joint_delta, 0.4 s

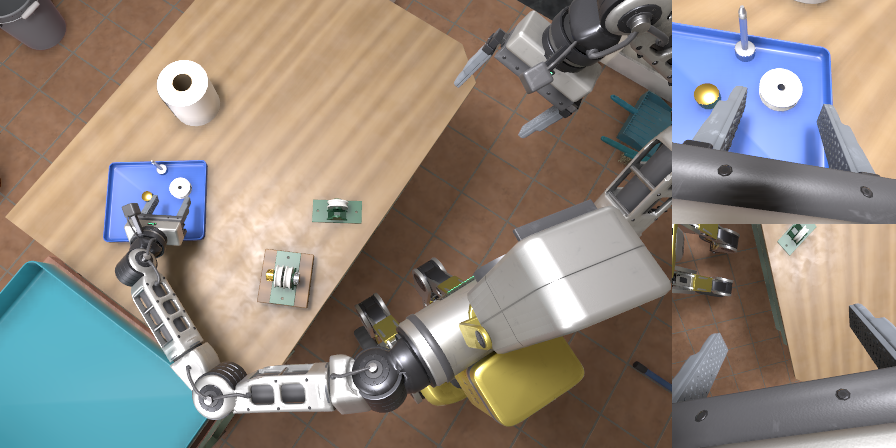R joints 160 30 -108 74 -28 106 -62, 321 -117 469, 10 29 -95, 88 41 22, 110. L joints 58 65 -51 67 -70 53 -49, 600 430 67, 67 -43 -61, -56 -83 -2, 64. Torso joints 415. Base. Camera 189 229 1026, 17 -10 -98, -51 -86 0

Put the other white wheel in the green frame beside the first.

R499499500499500500499500 L502478495475493493505500 B500500500
